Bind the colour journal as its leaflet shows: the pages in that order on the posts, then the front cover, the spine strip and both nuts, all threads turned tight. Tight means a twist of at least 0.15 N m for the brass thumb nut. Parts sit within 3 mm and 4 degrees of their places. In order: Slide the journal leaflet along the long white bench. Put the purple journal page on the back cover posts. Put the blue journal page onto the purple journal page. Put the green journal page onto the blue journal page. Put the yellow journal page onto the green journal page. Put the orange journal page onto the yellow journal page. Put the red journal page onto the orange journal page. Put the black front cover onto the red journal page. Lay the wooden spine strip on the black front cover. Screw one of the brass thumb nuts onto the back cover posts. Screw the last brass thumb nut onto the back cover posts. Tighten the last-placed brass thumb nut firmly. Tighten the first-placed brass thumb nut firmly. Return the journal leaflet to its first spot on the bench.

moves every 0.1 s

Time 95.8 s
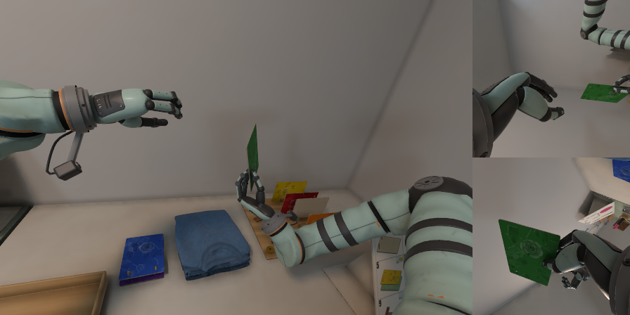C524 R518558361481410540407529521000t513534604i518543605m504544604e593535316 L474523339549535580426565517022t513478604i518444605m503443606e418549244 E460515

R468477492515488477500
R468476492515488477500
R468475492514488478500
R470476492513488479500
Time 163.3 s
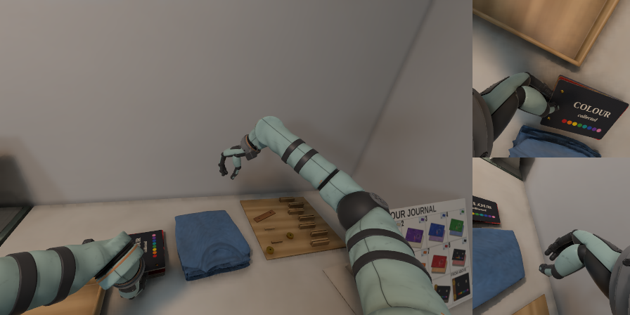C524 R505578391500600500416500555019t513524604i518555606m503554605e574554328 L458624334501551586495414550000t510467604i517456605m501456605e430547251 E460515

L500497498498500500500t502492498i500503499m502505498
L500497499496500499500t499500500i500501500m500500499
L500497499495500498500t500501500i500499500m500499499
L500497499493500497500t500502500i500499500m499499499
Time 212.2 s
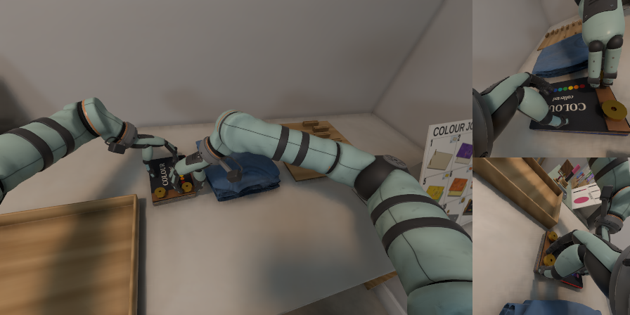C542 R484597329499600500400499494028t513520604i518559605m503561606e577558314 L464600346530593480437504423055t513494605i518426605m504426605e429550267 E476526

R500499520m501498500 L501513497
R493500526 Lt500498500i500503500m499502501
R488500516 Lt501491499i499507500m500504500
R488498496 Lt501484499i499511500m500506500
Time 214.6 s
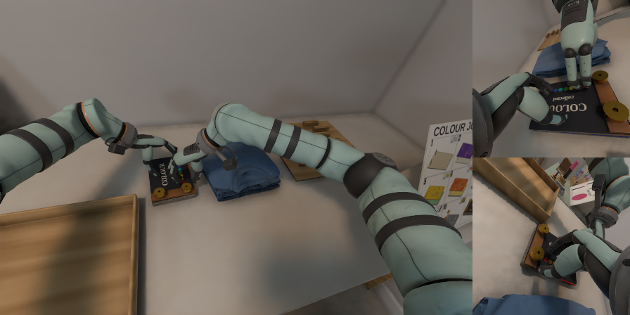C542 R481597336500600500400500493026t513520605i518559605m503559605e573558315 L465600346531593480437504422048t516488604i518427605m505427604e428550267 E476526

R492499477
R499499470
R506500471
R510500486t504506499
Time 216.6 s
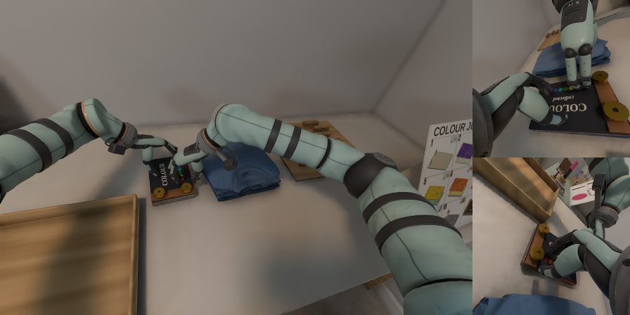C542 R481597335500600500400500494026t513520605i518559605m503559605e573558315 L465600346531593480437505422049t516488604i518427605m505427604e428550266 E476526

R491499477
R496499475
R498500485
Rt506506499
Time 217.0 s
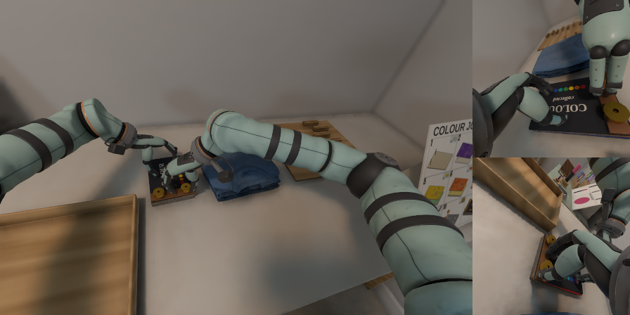C542 R480597327500600501400500494032t510515605i518559605m503559605e573558315 L464600346531593480437504422049t515489604i518427605m505427604e427550267 E476526

Rt505508499
Rt505508498
Rt503509498
Rt502509498
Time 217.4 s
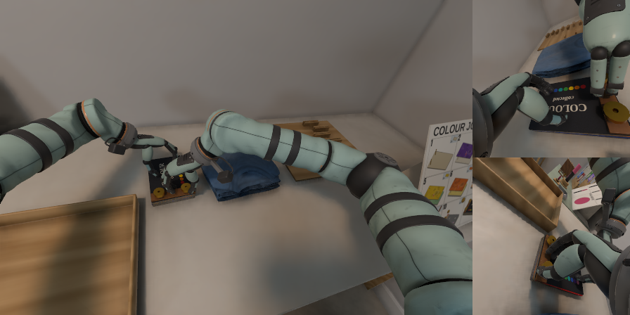C542 R480597327500600500400500494029t515517605i518559605m503559605e573558315 L465600346531593480437504422049t516489604i518427605m505427604e428550267 E476526

hold
Rt499508499
hold
R501499496t498507499
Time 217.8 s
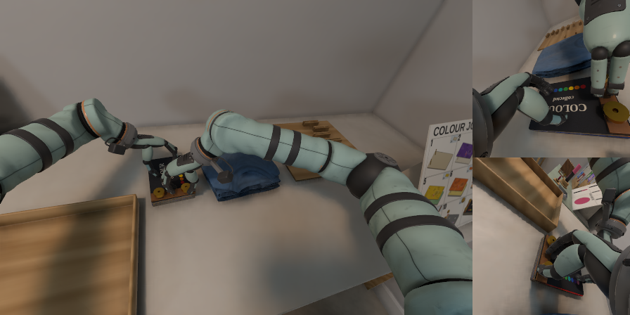C542 R480597327500600500400500494026t516520604i518559605m503559605e573558315 L465600346531593480437504422049t516489604i518427605m505427604e428550267 E476526

R506499487t497507499
R510500489t497505499
R511500505t498498501
R508500521t499495501
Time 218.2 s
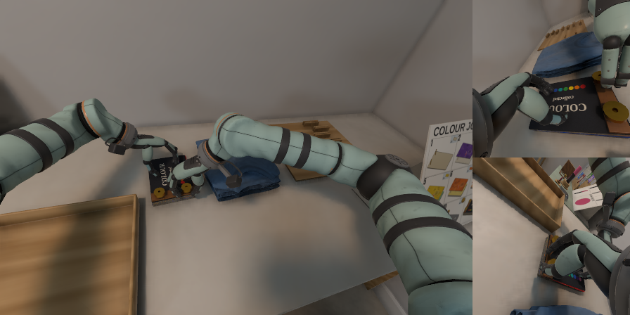C542 R484597325499600500400500494020t513526603i518559605m503559605e578557314 L465600346531593480437504422048t516488604i518427605m505427604e428550267 E476526

R500500531
R493500530t500496500
R489500517
R488500498
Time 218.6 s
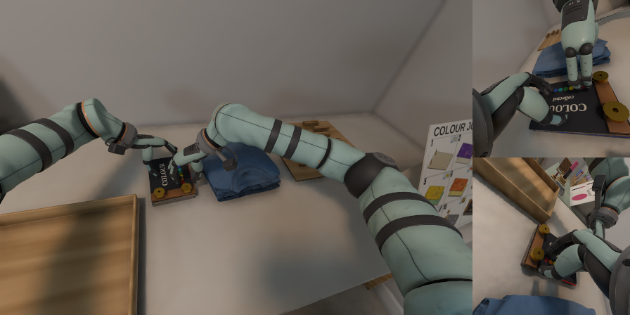C542 R481597335500600500400500493026t512520604i518559605m503559605e573558315 L465600346531593480437504422049t516488604i518427605m505427604e428550267 E476526

R491500478
R498499469
R506500471
R510500484t505506500
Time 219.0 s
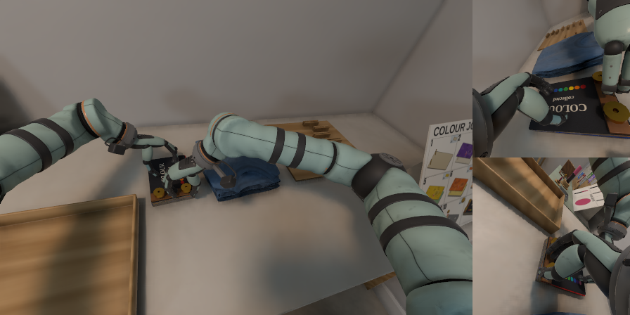C542 R482597324500600501400500494028t512519604i518559605m503559605e576558314 L465600346531593480437504422049t516489604i518427605m505427604e428550267 E476526

R511500505
R507500522t501501500
R500500531 L500514497
R494500530
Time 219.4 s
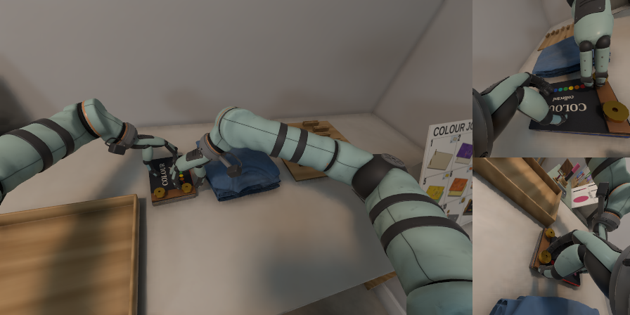C542 R484597331500600500400500493028t513520604i518562606m504560606e576558314 L465600346531593480437505422048t516488604i518427605m505427604e428550267 E476526

R489500517
R487500497i500498500
R491500478i500499500
R498500470
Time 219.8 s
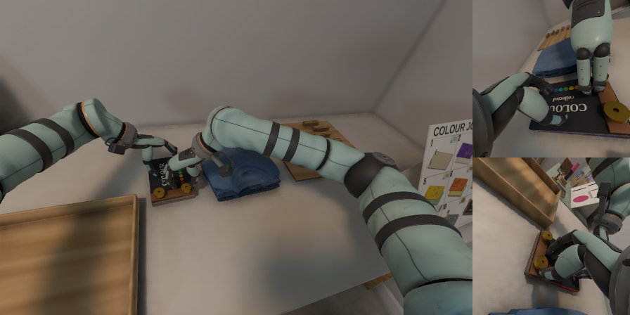C542 R480597330500600501400500494030t508515604i518558605m503559605e573558315 L465600346531593480437504422049t516489604i518427605m506427604e428550267 E476526

R506500471
R510500484t505506500
R511500505t501503500
R507500522t500501500
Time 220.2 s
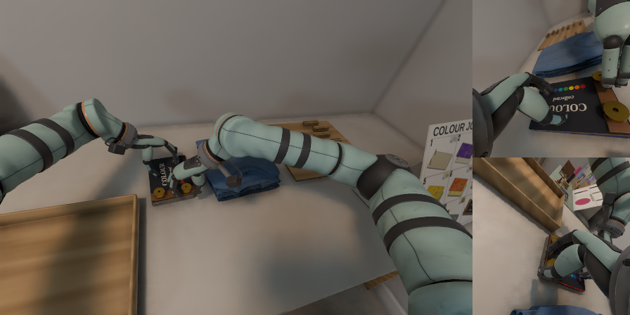C542 R484597325499600501400500494026t513520604i518558605m503559605e578557314 L464600346531593480437504422049t516488604i518427605m506427604e428550267 E476526

R500500531
R494500530
R489500517
R487500497
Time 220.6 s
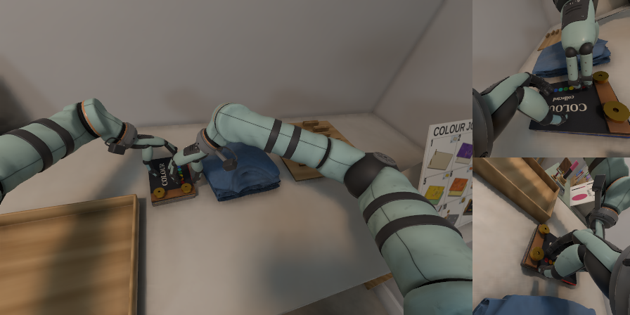C542 R481597335500600500400500494026t513520604i518559605m503559605e573558315 L464600346531593480437504422049t516489604i518427605m506427604e428550267 E476526

R491500478
R498500470
R506500471
R510499484t506506500
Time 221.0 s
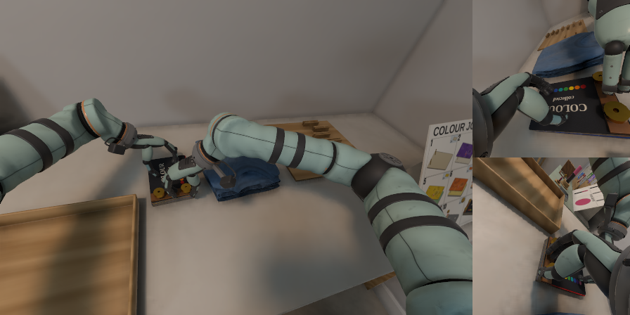C542 R482597324500600501400500494027t512519604i518558605m503559605e575558314 L464600346531593480437504422049t516489604i518427605m506427604e428550267 E476526

R511499505t502502500
R508500522
R500501531
R494501530t499500500
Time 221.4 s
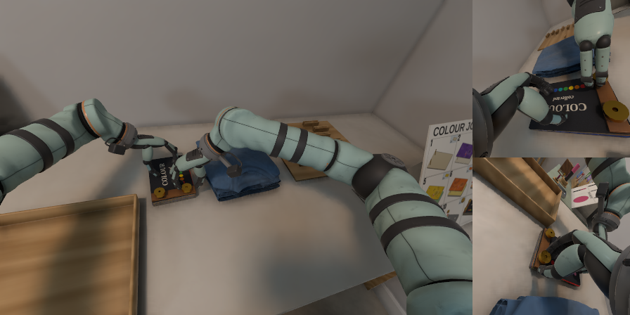C542 R484597331499600500400499493028t513520605i518561606m504560606e576558315 L464600346531593480437505422048t516488604i518427605m506427604e428550267 E476526

R489501517
R487500497
R491499478
R498499470e507496499
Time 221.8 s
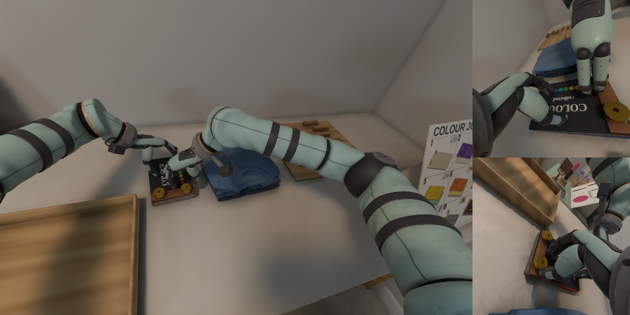C542 R480597331500600500400500494028t509518605i518558605m503559605e573558315 L465600346531593480437504422049t516489604i518427605m506427604e428550267 E476526

R506500471t504502500
R510500484t506506500
R511501505t502503500
R507500522t500501500
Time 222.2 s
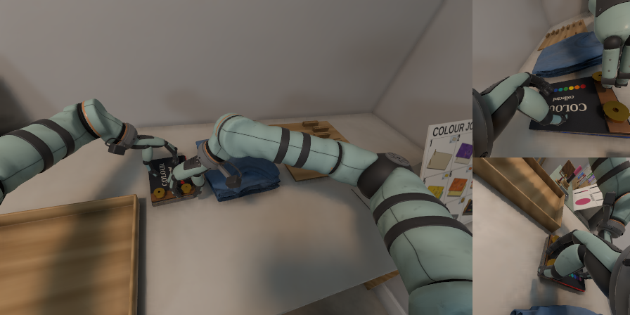C542 R484597326499600500400499494026t513520605i518558605m504560606e578557314 L464600346531593480437504422049t516488604i518427605m505427604e428550267 E476526

R500500532
R494500530
R489500516
R488500504
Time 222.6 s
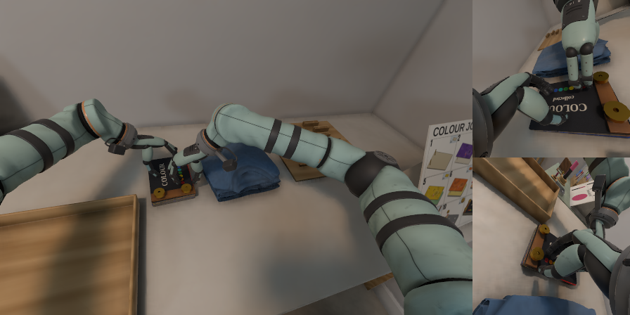C542 R481597335500600500400500493026t513520605i518559605m503559605e573557315 L464600346531593480437504422049t516489604i518427605m506427604e428550267 E476526

hold
hold
hold
R499500501
R499500499
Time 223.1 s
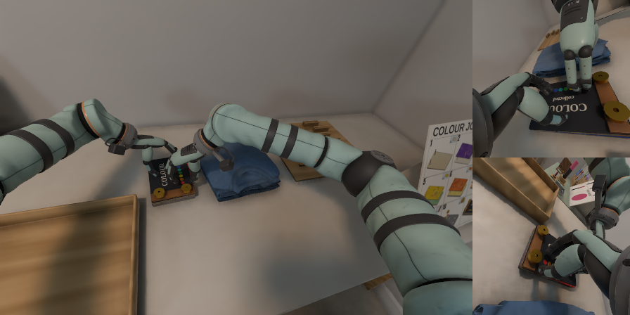C542 R480597335500600500400500494026t513520605i518558605m503559605e571557315 L464600346531593480437504422049t516489604i518427605m506427604e428550267 E476526

R498500486
R498500472
R503500470
R508500475t506505500
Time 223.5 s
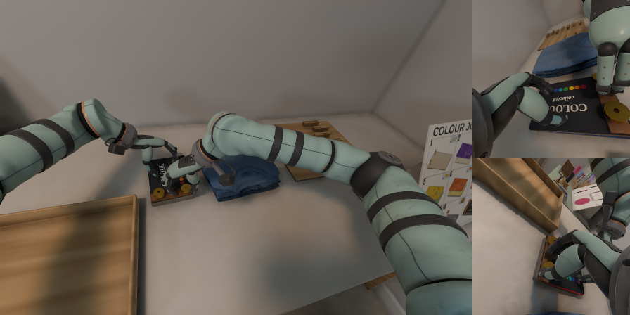C542 R480597326500600501400500494029t510516605i518558605m503559605e575557315 L464600346531593480437504422049t516489604i518427605m506428604e428550267 E476526

R511500494
R510500515t501501500
R504500528
R497500534
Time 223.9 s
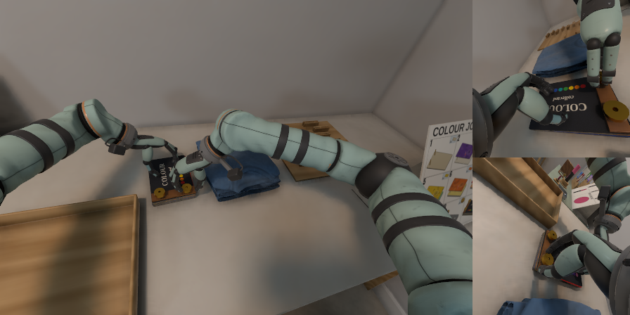C542 R484597331499600500400499493029t513520605i519562606m504561606e577557315 L464600346531593480437505422048t516488604i518427605m505427604e428550267 E476526

R491500524
R488500508
R494500491
R503500481
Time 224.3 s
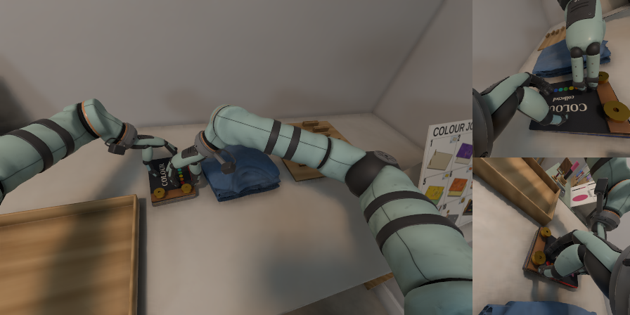C542 R481597332500600500400500494026t513520605i518558605m503559605e573557315 L464600346531593480437505422049t516489604i518427605m506427604e428550267 E476526

R505500485
R502500495
hold
hold
hold
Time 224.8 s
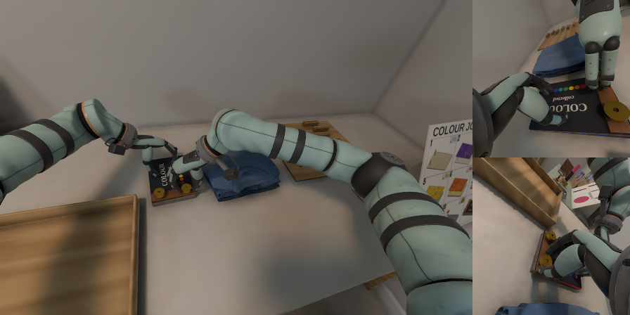C542 R482597330500600500400500494026t513520605i518558605m503559605e575557315 L464600346531593480437504422049t516489604i518427605m505427604e428550267 E476526

hold
hold
R499501502
R499502503
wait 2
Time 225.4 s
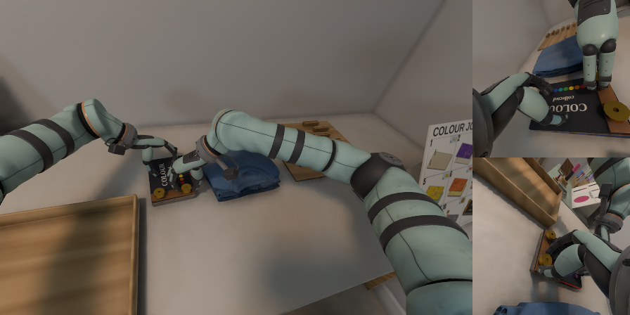C542 R482598330500600500400500494026t513520605i518558605m503559605e575557315 L464600346531593480437505422049t516489604i518427605m505427604e428550267 E476526

Rt500502500i500499500
Rt500506500i500495500m500495500
R499501501i500495500
Rt500503500i500494500m500495500
R499500501500501500500t500507498i500496499m500499499
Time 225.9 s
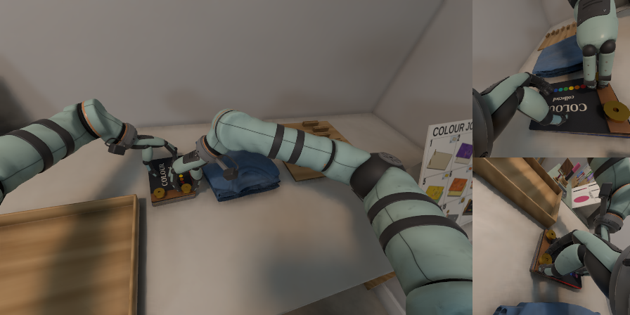C542 R482598330500600500400500494020t513522605i518555606m503554605e575557315 L464600346531593480437505422049t516489604i518427605m505427604e428550267 E476526

R499500501500510500500t501520493i499488496m500496498
R500500501500519500500t503530487i499482492m500493496
R500499500500522500500t504530487i499481492
R499499501500523500500t505530487i499480492m500493497
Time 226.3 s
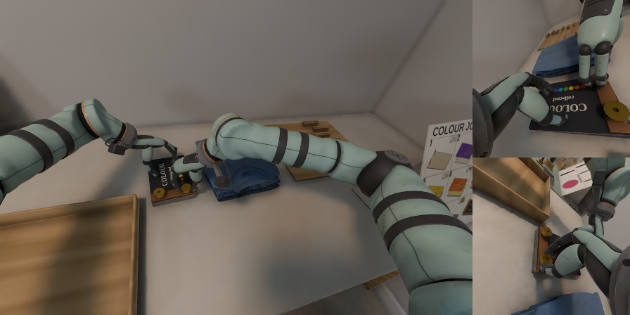C542 R482598330500600500402500521016t512525604i519554605m503553604e577556315 L464600346531593480437504422049t516489604i518427605m505427604e428550267 E476526

R498499502500523500500t505530486i498479491m501492497
R499499502500523500500t506530486
R499499502500523500500t507529487i496482492m501494498
R499499502500524500500t507526489i496483493m500495498
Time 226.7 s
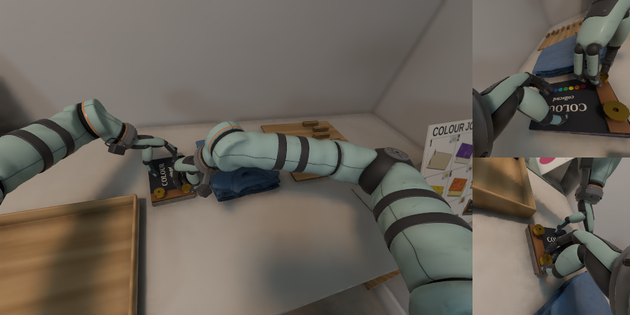C542 R482598330500600500415500552015t510525604i520554605m503552604e577554315 L464600346531593480437505422049t516489604i518427605m505427604e428550267 E476526

R499499502500524500500t507524490i497485494m500496498
R499499502500523500500t507523492i498485495m500496499
R498499501500523499500t506521492i498486495m501497499
R498499501500522499500m500499499
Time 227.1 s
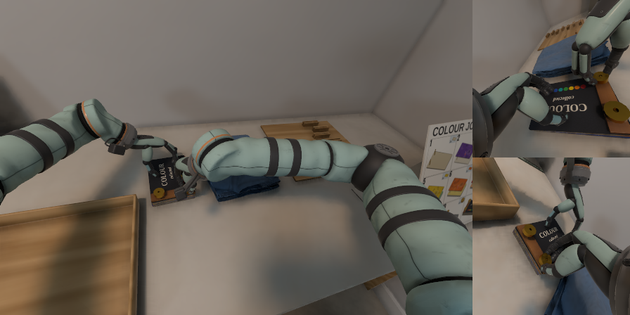C542 R482598330500600500438500578015t510525604i518554605m504551604e572554316 L464600346531593480437504422049t516489604i518427605m505427604e428550267 E476526

R498499501501514500500t508520493i499487496m500499500
Rt508519494i499488496
Rt509522492i499487495
Rm500498499
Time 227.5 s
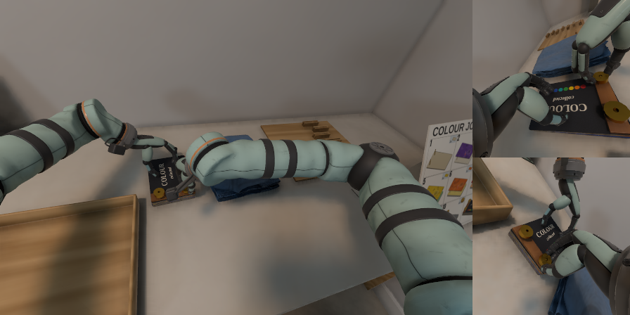C542 R482598330499600501444499583015t510525604i517554605m503551604e570553316 L464600346531593480437504422049t516489604i518427605m505427604e428550267 E476526

Rt507516495i499490497m500499499
Rt503506499i500497499m500499500
Rt500499500i501501500m500501500
Rt500499500i501501500m500502500
R498499500499497500500t501499500i500502500m500503500
R499499500499481499500t501499499i500503500m500503500
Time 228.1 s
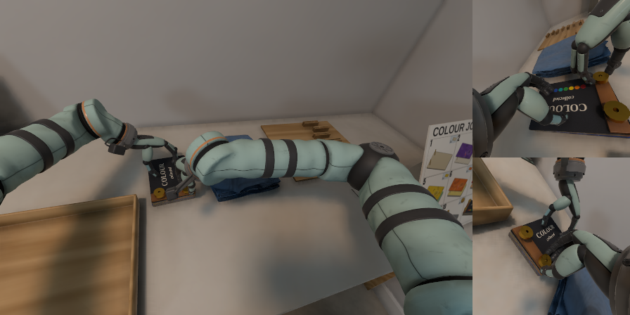C542 R482597331500600501444499583019t509522605i518555605m503552604e570553316 L464600346531593480437504422049t516489604i518427605m505427604e428550267 E476526

R500500500500463499500t501495499i500506500m500506500
R500500501500455500500t502494500i500504500m500506501
R500500502500454501500t502496500
R499500502499454501500t502499500m500503501
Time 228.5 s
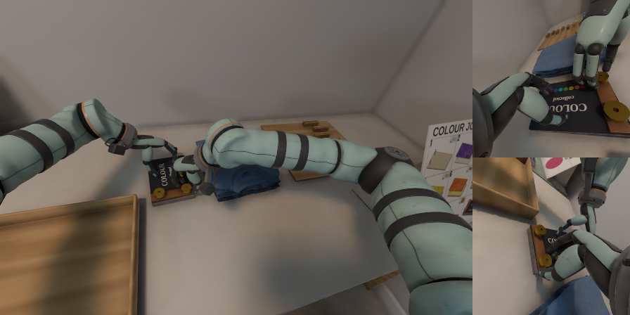C542 R482598330501600500409501542029t510518604i518560605m503558604e577554315 L464600346531593480437504422049t516489604i518427605m505427604e428550267 E476526

R499501501499457501500t502501500
R499500501500473501500
hold
Ri500501500
